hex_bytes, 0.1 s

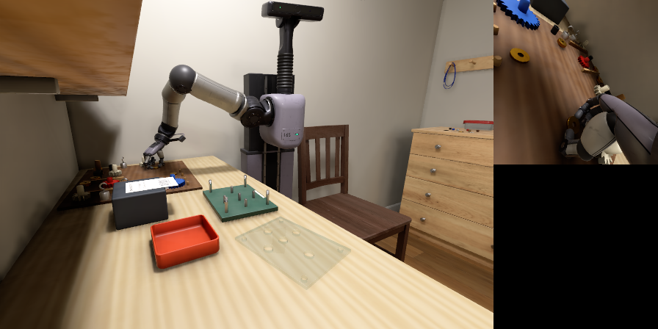R -384 256 920, 0 100 -1, -60 0 -80, 13, tips 14 21 91, 14 56 91, 5 36 62, -8 34 55. Base. Camera 1043, 0 25 97, 100 0 0

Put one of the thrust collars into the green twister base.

800800800800800800D73800800800800800800800800800800800800800800800
